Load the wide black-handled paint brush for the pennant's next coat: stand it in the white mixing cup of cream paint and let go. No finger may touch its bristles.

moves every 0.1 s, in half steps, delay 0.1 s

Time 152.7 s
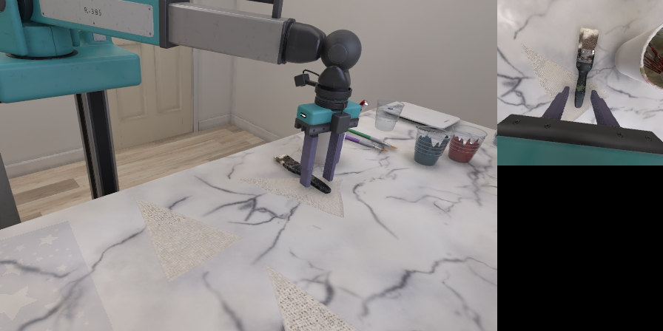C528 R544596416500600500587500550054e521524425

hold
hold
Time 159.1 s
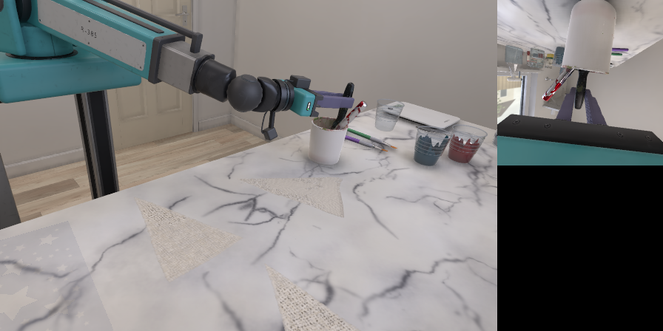C528 R564561455589513543456500590023e480545434

hold
hold
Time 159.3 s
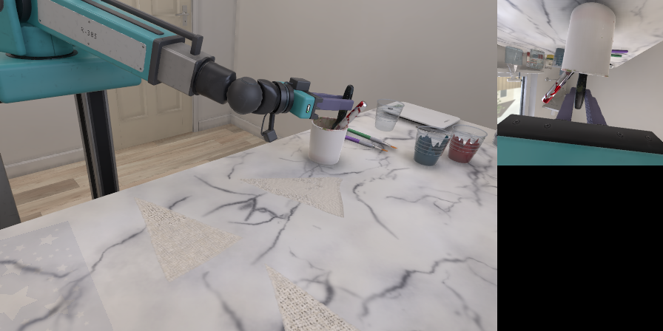C528 R564561455589513543456500590023e480546434

hold
R500500500500500500518
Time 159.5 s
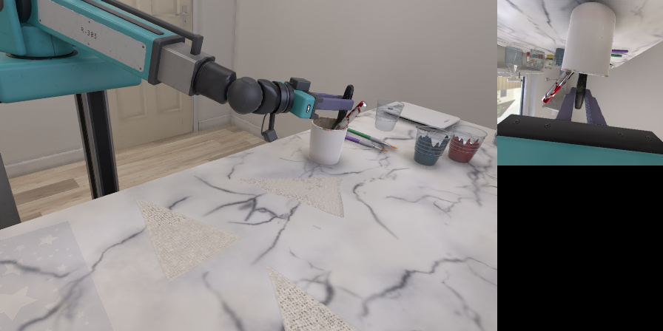C528 R564561455589513543456500590023e480546434

hold
hold
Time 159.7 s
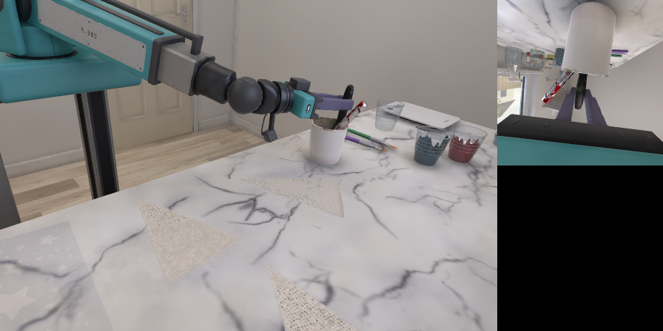C528 R564561455589513543456500590023e480546434

hold
hold
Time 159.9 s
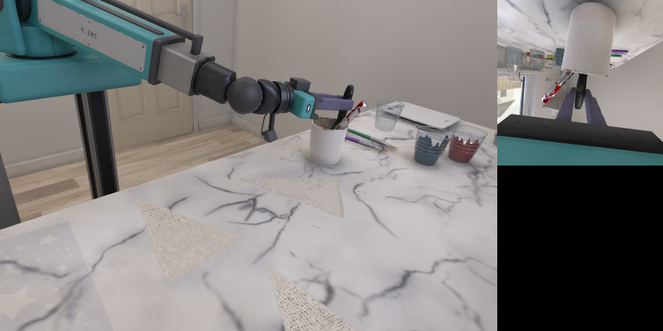C528 R564561455589513543456500590029e480546434

hold
R494498496
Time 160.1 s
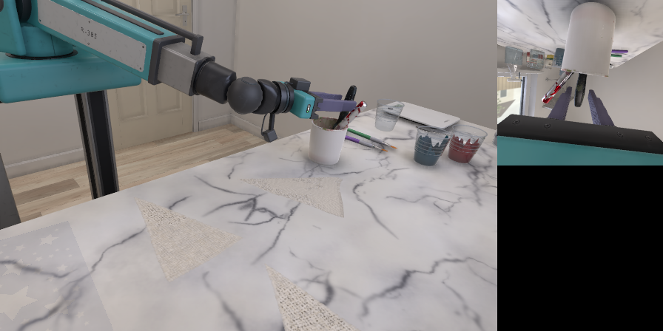C528 R564561455589513543456500590041e480546434

R479494490
R464486483
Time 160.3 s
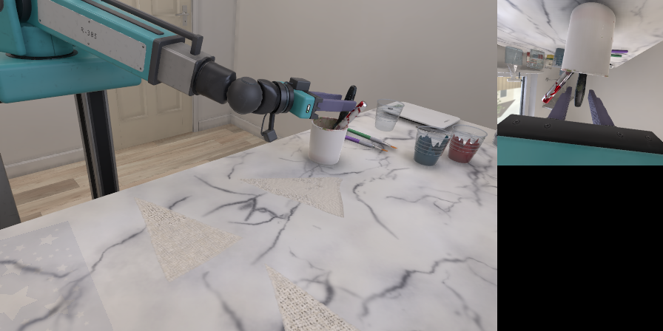C528 R564561455589513543456500590041e479546434

R449478475
R445468472500500500540
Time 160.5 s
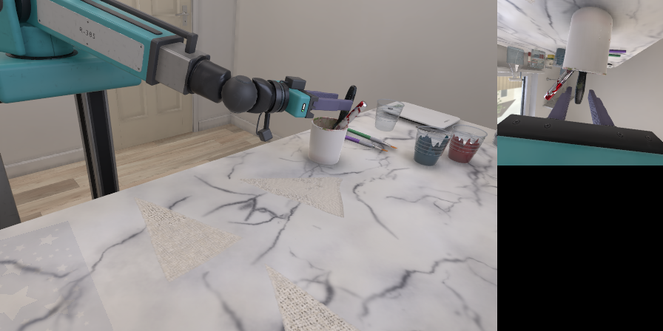C528 R560560453589513543456500590041e476545433

R449456475500500500540
R459452481500500500540
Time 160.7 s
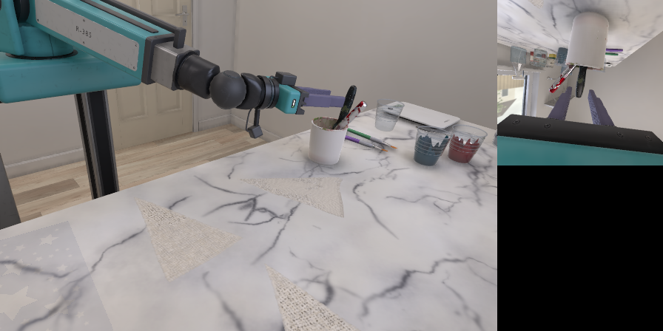C528 R553556449589513543456500590041e468540430

R472456485500500500540
R485468492500500500540
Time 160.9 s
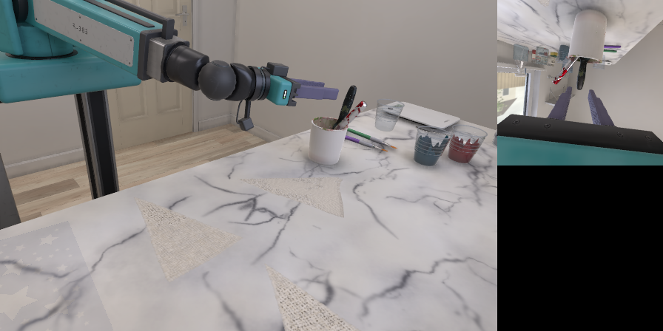C528 R549551447589514543457500590042e465536429

R494484496500500500540
R499496498502500499540
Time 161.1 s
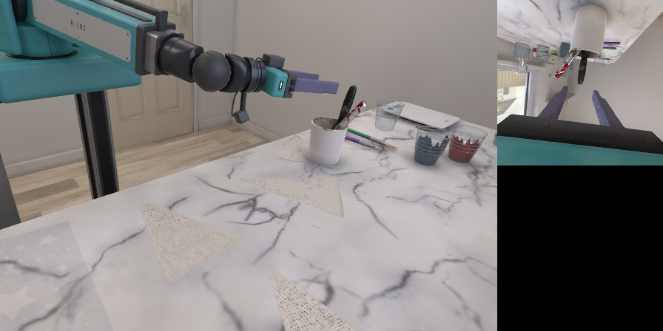C528 R548548447589514543457500590081e464534429

R502500499502500499540
R500500500500500500540
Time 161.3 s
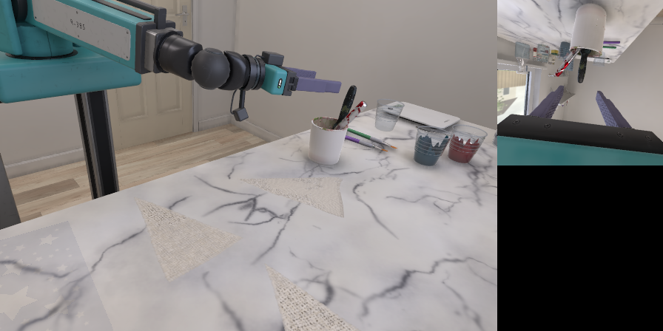C528 R548547447589514543457500590081e464534429

R500500500500500500540
R500500500500500500522
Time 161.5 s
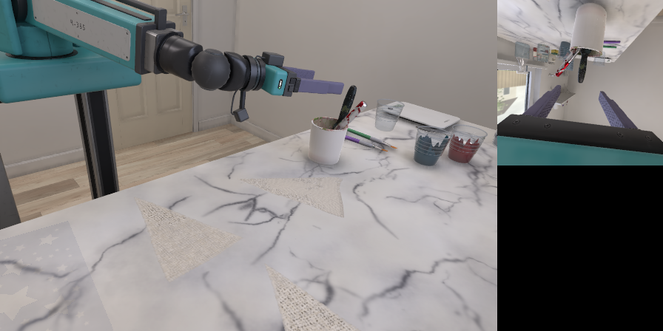C528 R548547447589514543457500590117e464534429

hold
hold
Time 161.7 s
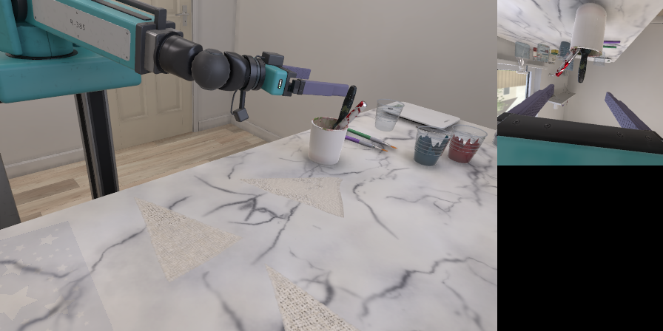C528 R548547447589513543457500590128e464534429

hold
hold
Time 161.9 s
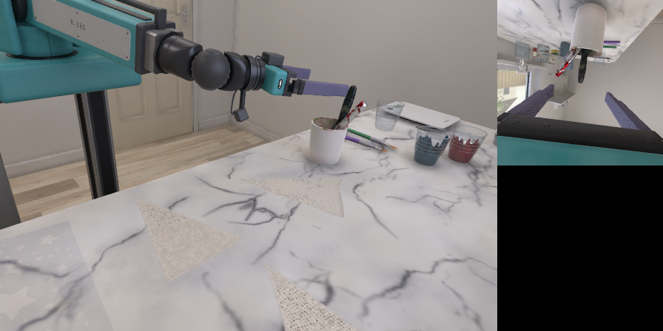C528 R548547447589513543457500590128e464534429

hold
hold
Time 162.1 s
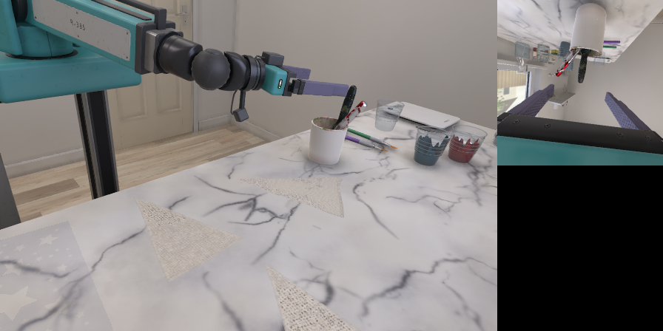C528 R548547447589513543457500590128e464534429

hold
hold
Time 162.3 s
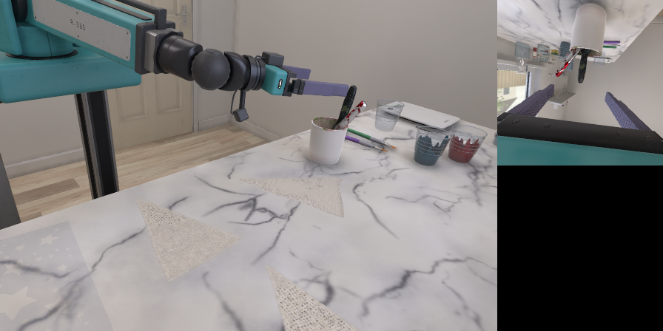C528 R548547447589513543457500590128e464534429

hold
hold
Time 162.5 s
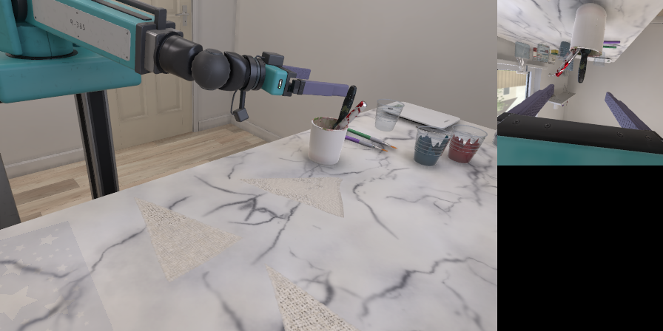C528 R548547447589513543457500590128e464534429

hold
hold
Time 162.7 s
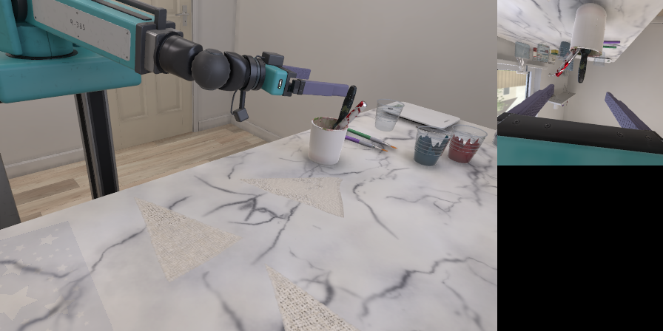C528 R548547447589513543457500590128e464534429

hold
hold
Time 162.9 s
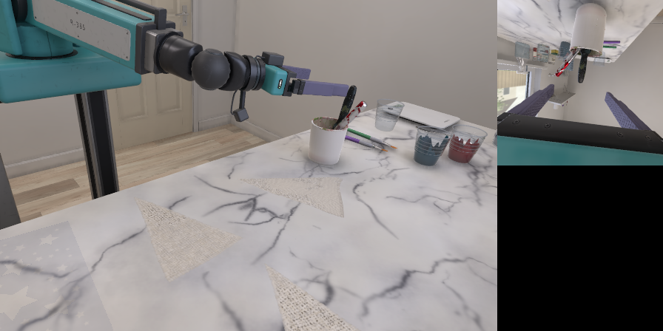C528 R548547447589513543457500590128e464534429

done
